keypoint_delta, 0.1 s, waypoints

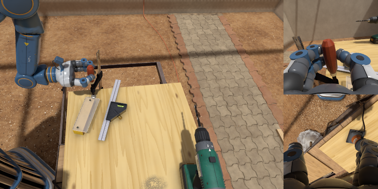R -253 395 -105, 0 100 0, 58 0 82, 115, tips 0 -72 116, 15 70 117, -15 70 117. L -153 551 483, 99 0 13, 13 2 -99, 19, tips 0 20 115, 13 -22 117, -18 -20 116. Camera 1528, 7 81 58, 100 -8 0

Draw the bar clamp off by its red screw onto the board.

R500500500500499500500499500 L497501505499496514502495485t500481488i504519489m502516491
